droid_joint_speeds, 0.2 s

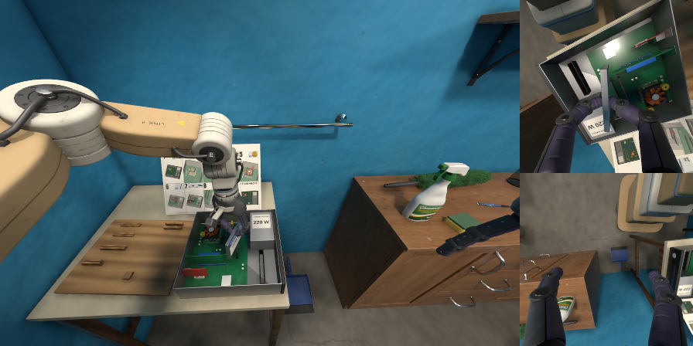R joints 158 49 -133 122 -82 39 59, 300 -365 1108, 0 0 -100, 0 100 0, 126, tips 0 -74 146, 0 74 147. L joints 108 10 -111 90 -70 20 67, 398 118 946, -5 -4 -100, 22 97 -5, 3, tips 0 9 145, 0 -10 146. Torso joints 509. Base. Camera 107 8 1393, 79 9 -61, 11 -99 0

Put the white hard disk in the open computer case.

[0.00, -0.01, 0.00, 0.00, 0.00, 0.00, 0.01, 0.00, 0.000, 0.000, 0.000, 0.000, 0.000, 0.000, -0.18, -0.58, 0.28, -0.22, -0.12, -0.15, 1.36, 1.00, 0.000, 0.000, 0.000, 0.000, 0.000, 0.000, 0.000, 0.000, 0.000, 0.00]
